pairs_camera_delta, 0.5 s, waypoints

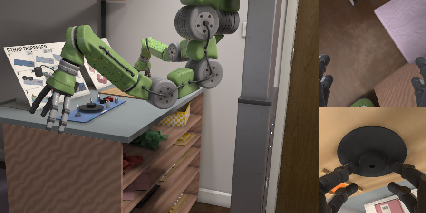R -127 -156 2288, -25 75 62, -88 9 -47, 50, tips 18 -33 147, 18 33 146, -18 32 146, -18 -33 146. L -331 37 1116, -41 91 5, -56 -29 78, 126, tips 18 74 147, 18 -74 147, -18 -74 147, -18 74 147. Base. Camera 449, 3 -97 -24

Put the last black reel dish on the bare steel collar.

R: position x=+0 y=+6 z=+1 grip=-17 thumb thumb_x=+0 thumb_y=+10 thumb_z=+0 index index_x=+0 index_y=-8 index_z=+0 middle middle_x=+0 middle_y=-8 middle_z=+0 ring ring_x=+0 ring_y=+8 ring_z=+0 | base forward=+0 left=+0 turn_left=+0.0
